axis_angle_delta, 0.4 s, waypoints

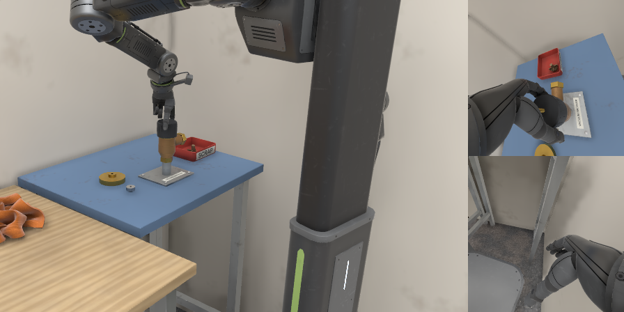R 106 -242 635, -7 36 -93, 98 -15 -13, 81, tips 13 -10 103, 18 89 104, 3 90 105, -11 90 102, -24 88 86. L 431 80 976, -20 19 -96, -69 67 28, 67, tips 12 1 104, 20 -79 105, 5 -79 105, -8 -34 55, -18 -33 50. Base. Camera -701 929 1402, 67 -66 -34, -69 -72 6

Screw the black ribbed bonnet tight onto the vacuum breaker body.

right position: 0.0 0.0 0.0; rotation: 0.35 -0.93 0.10 0.1
left position: 0.2 0.0 0.1; rotation: 0.00 -0.02 1.00 68.2; thumb: 0.0 -0.1 0.0; index: 0.0 0.0 0.0; middle: 0.0 -0.1 0.0; ring: 0.0 0.0 0.0; little: 0.1 0.0 0.0
base: 0.0 0.0 0.0
